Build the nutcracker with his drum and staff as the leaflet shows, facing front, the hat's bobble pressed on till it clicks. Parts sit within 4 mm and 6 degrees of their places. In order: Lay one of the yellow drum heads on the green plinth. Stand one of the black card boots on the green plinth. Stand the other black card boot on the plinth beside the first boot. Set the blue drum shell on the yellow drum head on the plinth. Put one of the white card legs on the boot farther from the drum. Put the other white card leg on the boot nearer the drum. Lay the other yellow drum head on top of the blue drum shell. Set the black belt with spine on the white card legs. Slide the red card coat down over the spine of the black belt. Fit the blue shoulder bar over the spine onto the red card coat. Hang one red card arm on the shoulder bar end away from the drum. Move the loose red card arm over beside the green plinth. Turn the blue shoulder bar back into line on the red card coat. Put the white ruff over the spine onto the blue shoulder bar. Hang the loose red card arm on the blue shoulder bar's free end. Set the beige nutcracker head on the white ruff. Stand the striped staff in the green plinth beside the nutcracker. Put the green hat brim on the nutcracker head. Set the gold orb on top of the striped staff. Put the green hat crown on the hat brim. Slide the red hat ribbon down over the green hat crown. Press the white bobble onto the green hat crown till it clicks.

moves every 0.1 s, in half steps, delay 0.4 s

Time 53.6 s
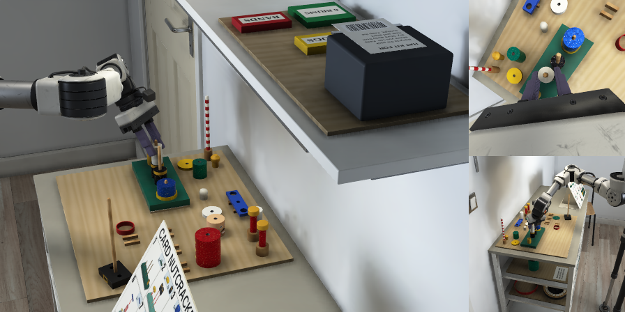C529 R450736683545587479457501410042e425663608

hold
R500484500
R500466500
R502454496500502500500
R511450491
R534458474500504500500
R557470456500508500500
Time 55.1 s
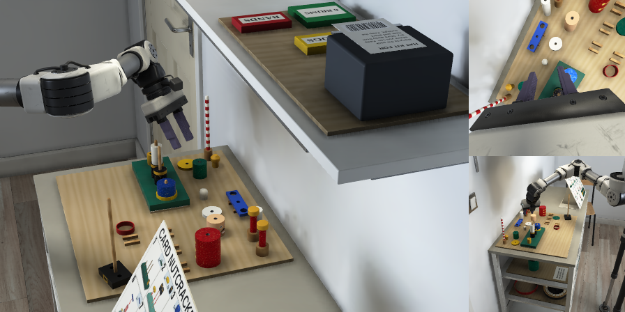C529 R471722667543587475449500414042e420657597

R578538439500510500500
R574548441500510500500
R570556447498508498500
R561558452498508498500
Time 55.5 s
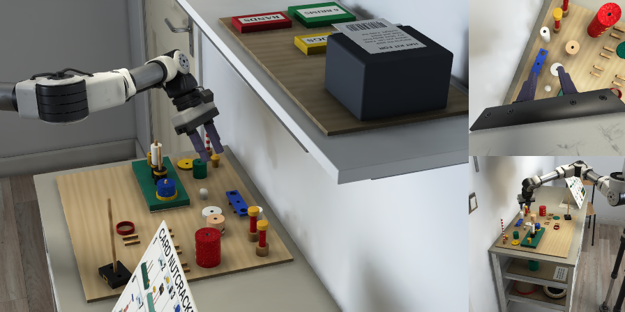C529 R492725651540587472442500418042e419660593

R544546465500506498500
R530530478
R515514491
R504504498500502500500
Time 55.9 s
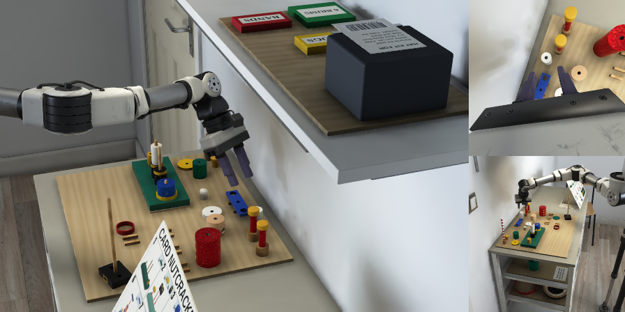C529 R508736639538587468437500423042e421668597

hold
R500500502500500500500
hold
hold
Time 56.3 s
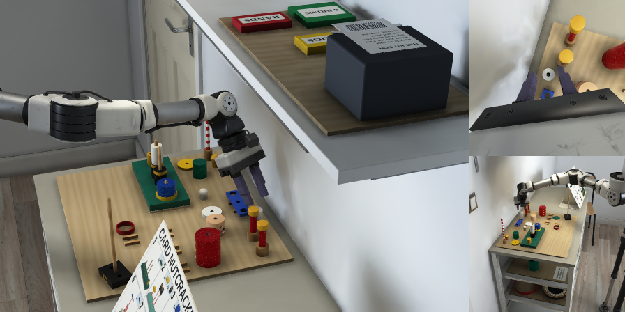C529 R514741634538587468435500424042e422671598

R500510500
R500522500
R500538502
R498546502
R498540500
